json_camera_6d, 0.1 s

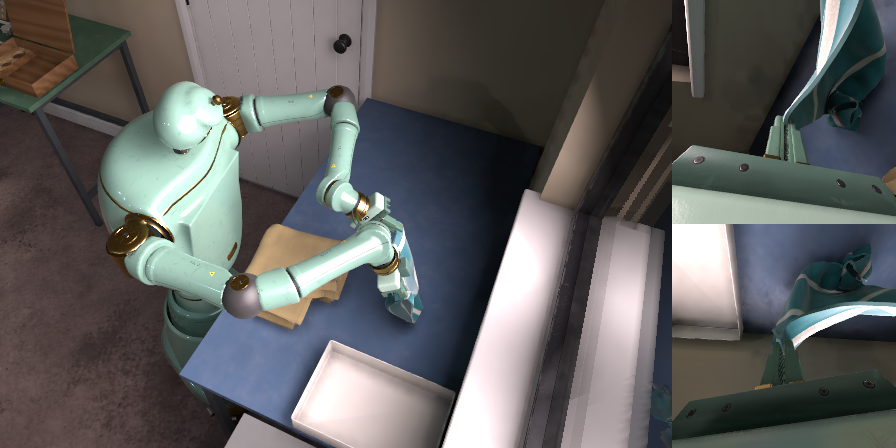R 160 162 1275, 39 59 70, 4 -77 63, 4. L 163 12 1406, 80 42 43, -60 49 63, 3. Base. Camera 1338, 0 -63 -77
{"right": {"position": [0.160, 0.162, 1.275], "rotation": [-0.920, 0.219, 0.325, 0.039, -0.774, 0.632], "gripper": 0.004}, "left": {"position": [0.163, 0.012, 1.406], "rotation": [-0.059, 0.765, -0.642, -0.601, 0.486, 0.634], "gripper": 0.003}, "base": [0.000, 0.000, 0.000]}

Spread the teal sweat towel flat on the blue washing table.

{"right": {"position": [0.164, 0.144, 1.251], "rotation": [-0.907, 0.262, 0.329, 0.004, -0.775, 0.631], "gripper": 0.000}, "left": {"position": [0.160, -0.007, 1.381], "rotation": [-0.013, 0.768, -0.641, -0.637, 0.488, 0.597], "gripper": 0.000}, "base": [0.000, 0.000, 0.000]}
